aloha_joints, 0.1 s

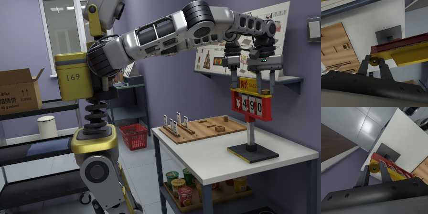R joints 109 22 -125 55 -59 79 155, 586 -215 273, 0 0 -100, -76 65 0, 29. L joints 93 -4 -86 39 89 -95 -158, 566 -4 273, 0 0 -100, -37 -93 0, 29. Torso joints 470. Base. Camera 42 -1142 465, 17 96 -20, 98 -19 -11
[1.623, -0.078, -1.506, 0.680, 1.559, -1.651, -2.766, 0.26, 1.907, 0.387, -2.178, 0.967, -1.037, 1.382, 2.709, 0.26, 0.470, 0.000, 0.000, 0.000]

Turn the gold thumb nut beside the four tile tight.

[1.623, -0.076, -1.508, 0.689, 1.555, -1.649, -2.760, 0.36, 1.905, 0.386, -2.178, 0.962, -1.037, 1.384, 2.706, 0.36, 0.470, 0.000, 0.000, 0.000]
